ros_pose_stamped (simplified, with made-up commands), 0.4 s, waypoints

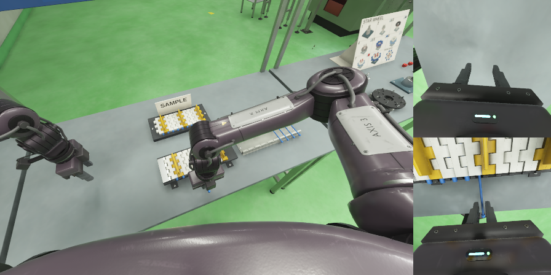R 328 -20 56, 1 0 -100, 30 -95 1, 14. L 394 397 112, 0 0 -100, 95 32 0, 50. Base. Camera 127 -3 664, 56 -5 -83, -8 -100 0
right_pose: {position: {x: 0.3278, y: -0.0204, z: 0.0561}, orientation: {x: 0.988, y: 0.151, z: 0.003, w: 0.003}}
right_gripper: {position: 0.0145}
left_pose: {position: {x: 0.3941, y: 0.3972, z: 0.1115}, orientation: {x: -0.582, y: -0.813, z: -0.001, w: 0.001}}
left_gripper: {position: 0.0498}
base: {forward: 0.0000, left: 0.0000, turn_left: 0.000}

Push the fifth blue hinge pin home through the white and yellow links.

right_pose: {position: {x: 0.2762, y: -0.0368, z: 0.0554}, orientation: {x: 0.988, y: 0.151, z: 0.003, w: 0.003}}
left_pose: {position: {x: 0.3940, y: 0.3969, z: 0.1117}, orientation: {x: -0.582, y: -0.813, z: -0.002, w: 0.001}}
base: {forward: 0.0001, left: 0.0000, turn_left: 0.000}
